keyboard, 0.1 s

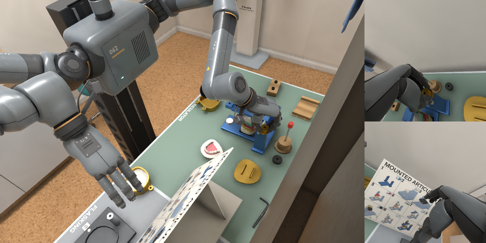R -204 457 263, 0 100 1, 69 1 -73, 96, tips 17 -13 122, 29 106 123, 6 107 125, -18 107 121. L 182 626 494, 4 100 4, -100 4 -8, 15, tips 17 -32 123, 25 -62 124, 6 -64 124, -13 -40 63. Base. Camera 766, -10 75 66, 99 14 0

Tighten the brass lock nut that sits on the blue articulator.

L> e11 x14 thumb -1 2 2 index 0 -2 1 middle 0 -1 1
